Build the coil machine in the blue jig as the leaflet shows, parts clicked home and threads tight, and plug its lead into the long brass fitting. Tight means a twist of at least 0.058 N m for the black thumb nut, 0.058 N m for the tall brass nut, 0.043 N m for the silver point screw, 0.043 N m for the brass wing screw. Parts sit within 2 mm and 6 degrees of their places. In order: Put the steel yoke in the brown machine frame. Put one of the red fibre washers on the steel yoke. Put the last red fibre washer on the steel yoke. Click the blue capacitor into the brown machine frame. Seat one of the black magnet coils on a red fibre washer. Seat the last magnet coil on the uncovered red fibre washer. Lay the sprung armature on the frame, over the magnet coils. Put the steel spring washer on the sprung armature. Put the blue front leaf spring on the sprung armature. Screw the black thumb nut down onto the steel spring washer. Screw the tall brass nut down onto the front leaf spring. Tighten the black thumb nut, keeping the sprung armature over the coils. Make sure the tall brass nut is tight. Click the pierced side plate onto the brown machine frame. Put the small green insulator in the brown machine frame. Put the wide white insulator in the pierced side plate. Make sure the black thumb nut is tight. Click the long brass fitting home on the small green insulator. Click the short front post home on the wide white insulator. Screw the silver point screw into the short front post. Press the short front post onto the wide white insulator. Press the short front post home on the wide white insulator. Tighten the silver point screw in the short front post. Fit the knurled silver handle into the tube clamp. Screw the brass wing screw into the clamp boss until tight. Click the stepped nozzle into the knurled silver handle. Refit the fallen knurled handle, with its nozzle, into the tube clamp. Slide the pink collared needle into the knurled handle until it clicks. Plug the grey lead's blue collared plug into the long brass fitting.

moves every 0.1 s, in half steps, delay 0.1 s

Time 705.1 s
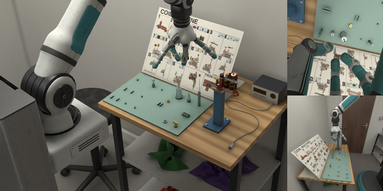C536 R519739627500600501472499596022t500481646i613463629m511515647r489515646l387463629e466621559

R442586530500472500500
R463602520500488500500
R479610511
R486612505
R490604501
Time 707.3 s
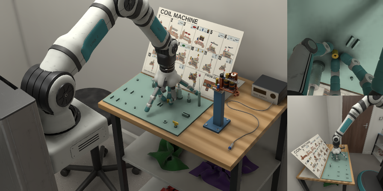C536 R509788633500600500460500591021t500481646i613463629m511515647r489515646l387463629e472649576

Rt500505500m497496500r502496500
Rm497495500r502496500
Rt500505500m497495500r503496500
Rt500505500m497495500r503496500
Rt500505500m497495500r503496500
Rt500500499m499499500
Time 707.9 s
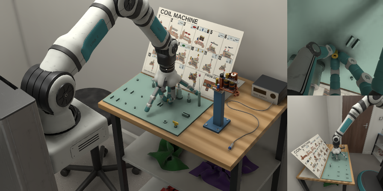C536 R509788633500600501460500591009t500487647i613463629m507510648r492510647l387463629e472649576

Rt500508495i498501502m495493495r505494496l502501502
Rt500516490i496502504m491488490r509489491l504501504
Rt500522485i494502505m488484486r511485487l506502505
Rt500521486i494502505l506502505
Ri494502505m488485488l506502505
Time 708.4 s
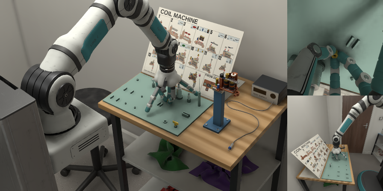C536 R509789632500600500460500591005t500489646i608465633m506508646r493508646l392465633e472649576

Ri494502505l506502505
Ri494502504l506502504
Ri494502504l506502504
R500494498i494502504r512487489l506502504
R500486498i493502504l507502504
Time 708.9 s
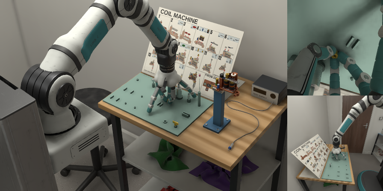C536 R509789632500600500460500591005t500489646i600468639m506508646r493508646l400468639e472649576

R500474498i493502504l507502504
R500462498i493502504
R502440498500502500500i494502503l505502502
R502414496500506500500
R505394492500512500500
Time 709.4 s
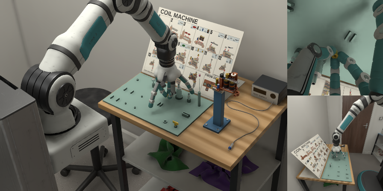C536 R509780633500600501460500592005t500489646i591470644m506508647r493509646l408470644e470643574

R511384489500518500500
R521382483500522502500
R528384474500524502500
R544392463500526502500
R557406450498528500500
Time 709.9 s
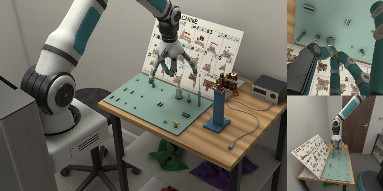C536 R514748628500600501478499598005t500489646i589471645m506508647r493509646l411471645e466622561

R572426439498530500500
R582442433500530500500
R588452428500530500500
R585452426500530500500
R583450425500528500500
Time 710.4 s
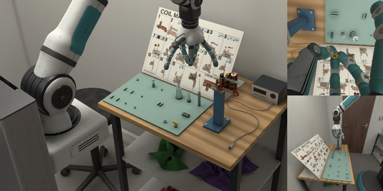C536 R535731612500600501506499600005t500489646i589471645m506508647r493509646l411471645e471617549

R581446425498528500500
R581444425498526500500
R579446425500524500500
R574466429500518500500
R562502438500514500500
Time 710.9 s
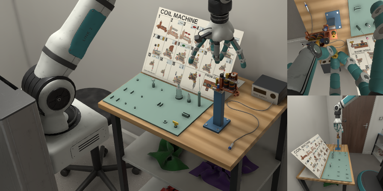C536 R557717592500600501530499595005t500489646i589471645m506508647r493509646l411471645e478617540

R543530455500510500500
R521540479
R504530494
hold
hold
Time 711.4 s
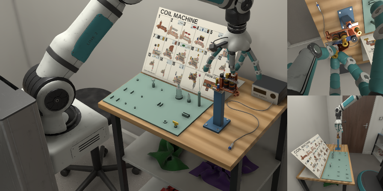C536 R565724585499600501535499594005t500489646i589471645m506508647r493509646l411471645e483620539

R498498498
hold
R498500498
R500502498
R500504498500500502500
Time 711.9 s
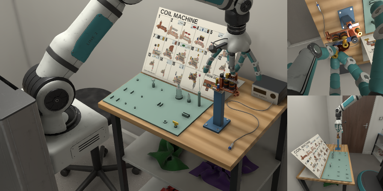C536 R564724585499600501535499594005t500489646i589471645m506508647r493509646l411471645e483620539

R500504498
R498504498
R498502498
Rt500519487m487485487r512486488
R498500498
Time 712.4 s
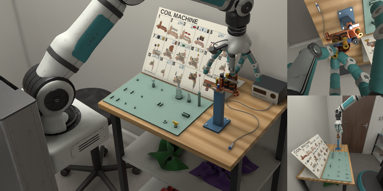C536 R565726585499600501535499594005t500489646i589471645m506508647r493509646l411471645e483621539

hold
hold
R498502498t500521485m486483485r513485486
R498504498t500523484m485482484r514483485
R498506498r515483485
R500508498
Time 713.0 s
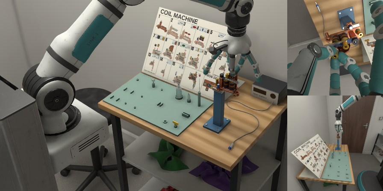C536 R565726585499600501535499594005t500490646i589471645m506508646r493508646l411471645e483621539

R500510498
R498514498
R498516498
R498516498
R498516498
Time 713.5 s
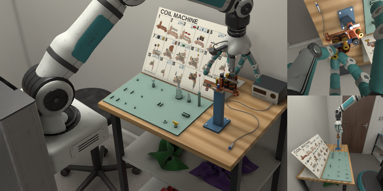C536 R565727585499600501535499594005t500490646i589471645m506508646r494508646l411471645e484622539

hold
R498516498
Rt500524482m486482484r513482485
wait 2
R498510498
R498504498
R498500498
R498494498
R498492498
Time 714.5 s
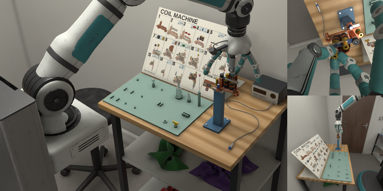C536 R565726585499600501535499594005t500490645i589471645m506508646r493508646l411471645e484622539

R498490498
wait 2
Rt500518488m489486489r511486489
Rt500506497m496495497r504495497
Rt500499500m500500499r499500500
Rm500500499
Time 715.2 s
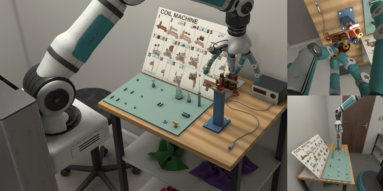C536 R565726585499600501535499594007t500489646i589471645m507509647r492509647l411471645e483621539

Rt500500499m500500499r500500499
Rt500500499m500501500r500501499
Rt500498499i502500499m502503500r499503499l498499499
Rt500496499m503504499r498504499
Rm502503500r498503500
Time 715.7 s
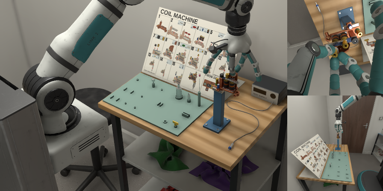C536 R565725585499600501535499594012t500486646i590471645m508511646r491511646l410471644e483621539

Rt500498500i510497495m502503500l491497495
Rt500499501i513495492l485495491
Ri513495492
Rt500499501i512496491r500501501l489497493
Ri510497492l492497493
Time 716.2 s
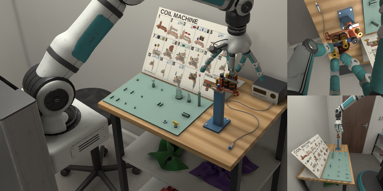C536 R565725585499600501535499594018t500483646i601467638m510514646r489513646l397467637e483621539

Ri508498494l493498494
R498496498
R498484498
R500472498
R500462498l496499496
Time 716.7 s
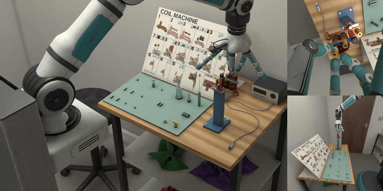C536 R564724585498600501535500594020t500482646i612464630m510514646r489514647l390465632e483621539

R500464498
R498476498
hold
hold
hold
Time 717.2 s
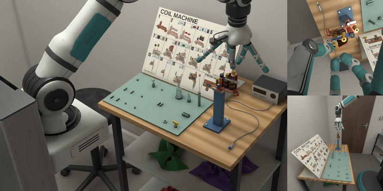C536 R565718585499600501535499594020t500482646i613464630m510514646r489514647l390465632e481619538

Rt500496502i499500501m502503502r498503501l498499498
Rt500479507i493502506m512517507r488517506l504501503
Rt500456507i483505512m527538507r473538506l514504510
Rt500442501i477507515m536550500r464550500l521506513
Rt500450494i480506511m531543494r469543494l518506509
Rt500468492
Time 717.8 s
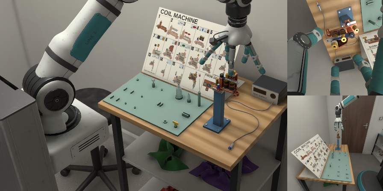C536 R565718585499600501535499594119t500431653i595469642m539554653r460554653l409470645e481619538

Rt500486495m509512495l503501500
hold
hold
R498496500t500501500i498501501
R489488509500498500500t500509500i495502501m498497500r502497500l504501500
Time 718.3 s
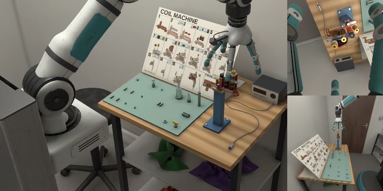C536 R564718585499600501535499594158t500410647i586472646m553573647r448572647l414472647e481619538

R477484521500494500500t500512500i492503501m496494500r504494500l507502500
R460498539500488500500t500511500i490503500m494492500r506492500l509503500
R445516556500484500500t500508500i490503500m494492500r506492500l510503500
R438532564500480500500t500506500i490503500m494492500r506492500l510503500
R436538566502478500500t500505500i490503500m494492500r506491500l510503500
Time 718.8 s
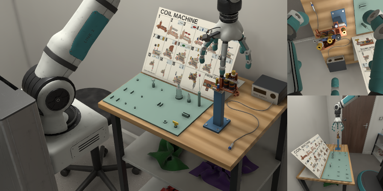C536 R555718595498600501526500597138t500425647i573476647m546563647r455563647l426476647e477617543

R436542564502474500500t500504500i490503500m494491500r506491500l509503500
R438544564500472500500t500505500i490503500m494491500r506491500l510503500
R438546564500470500500t500506500i490503500m494491500r507491500l509503500
R438544564502470498500t500507500i490504500m494491500r507491500l510503500
R440546564502468498500t500508500i490504500m493491500r507491500l510504500
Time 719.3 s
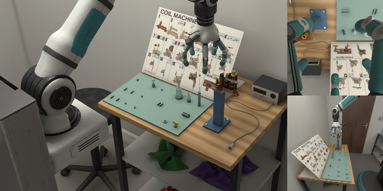C536 R539731613499600500501500600111t500433647i559481647m537550647r464549647l440480647e473620552

R440546564500466500500t500508500i489504500m493491500r507491500l510504500
R440548562500466500500t500508500i489503500m493491500r507491500l510504500
R440546562502468500500t500508500i489503500m493491500r507490500l511503500
R440548562502468500500t500509499i489504499m493490499r507490499l511503499
R440548562502468500500t500510499i489504499m493490499r507490499l512504499
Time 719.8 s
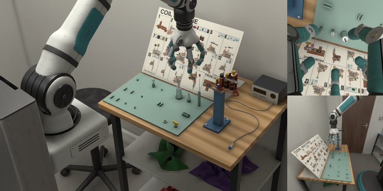C536 R523744631499600500470500596081t500445647i543486647m527537647r474536647l455486647e469628564

R442550560502468500500t500511500i488504500m493490500r507490500l512504500
R442550560502470500500t500511500i489504500m493490500r507491500l512504500
R442552560502472500500t500511500i489503500m493491500r507491500l511504500
R442552560500474500500t500511500i489503500m493491500r507491500l511504500
R444554558500476500500t500511500r503496500l511503500
